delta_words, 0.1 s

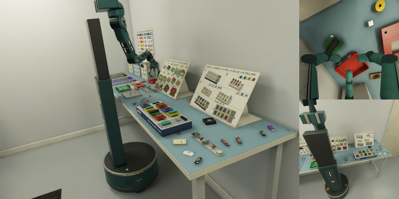R 10 432 1992, 0 100 0, -87 0 50, 45, tips 0 -31 137, 27 15 137, -27 15 136. Base. Camera 509, -4 32 95, 99 11 0

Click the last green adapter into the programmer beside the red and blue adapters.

R right 43 down 21 near 14 cw 7 tipright 1 open 1t500500501i500500500m500500500 B500500500
